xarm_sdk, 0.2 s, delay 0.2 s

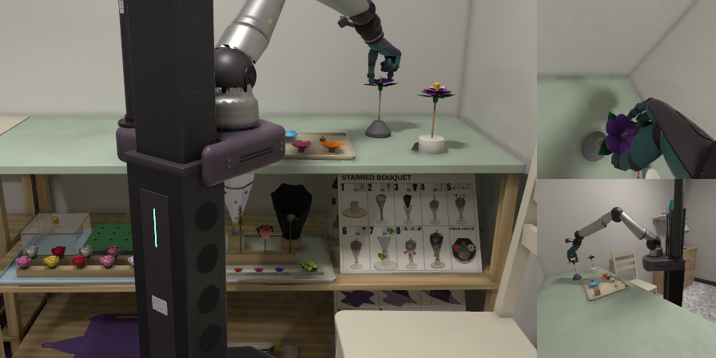R 774 22 956, 1 0 -100, 97 -24 1, 43, tips 14 7 124, 15 86 125, 6 43 71, -10 41 63, -21 39 57. Base. Camera -875 -860 1243, 74 59 -31, 63 -78 1
arm.set_servo_cartesian([773.7, 22.3, 955.8, 179.5, 0.1, 76.0])
arm.set_gripper_position(380)
arm.move_thumb(14.1, 6.6, 124.4)
arm.move_index(14.8, 85.7, 125.1)
arm.move_middle(6.2, 43.4, 71.1)
arm.move_ring(-9.5, 40.9, 62.9)
arm.move_little(-21.5, 39.2, 57.3)
base.move(0.0, 0.0, 0.0)

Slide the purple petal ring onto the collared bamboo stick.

arm.set_servo_cartesian([773.8, 22.3, 955.9, 179.5, 0.1, 76.0])
arm.set_gripper_position(490)
arm.move_thumb(14.9, -0.4, 124.4)
arm.move_index(14.8, 94.7, 125.2)
arm.move_middle(6.2, 43.4, 72.6)
arm.move_ring(-9.5, 40.9, 64.4)
arm.move_little(-21.5, 39.2, 58.3)
base.move(0.2, 0.0, 0.0)
